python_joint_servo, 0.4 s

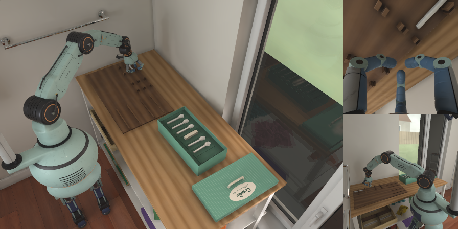R joints 58 58 64 -4 39 24, 327 -628 62, 2 -31 -95, 21 -93 30, 19, tips 0 -18 133, 15 9 133, -15 9 132. Torso joints 281. Base. Camera -1107 -31 1274, 58 -35 -73, -52 -85 0
arm.servo_j([1.010, 1.006, 1.116, -0.062, 0.678, 0.412])
arm.gripper.move(0.019)
arm.move_thumb(0.000, -0.018, 0.133)
arm.move_index(0.015, 0.009, 0.133)
arm.move_middle(-0.015, 0.009, 0.132)
torso.move(0.281)
base.move(0.000, 0.000, 0.000)

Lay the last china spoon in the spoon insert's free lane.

arm.servo_j([0.897, 1.167, 0.794, -0.142, 0.795, 0.784])
arm.move_thumb(0.000, -0.017, 0.133)
arm.move_index(0.014, 0.009, 0.133)
arm.move_middle(-0.014, 0.009, 0.132)
